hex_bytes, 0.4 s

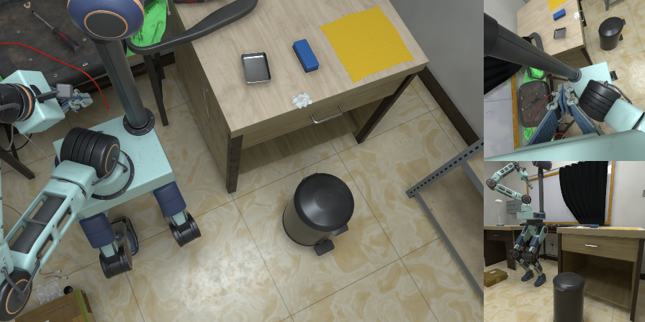R -298 793 438, 26 83 50, 48 33 -81, 0. Camera 2010, 5 93 36, 100 -5 0

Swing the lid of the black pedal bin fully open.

9F298C8A071693AB39FFF
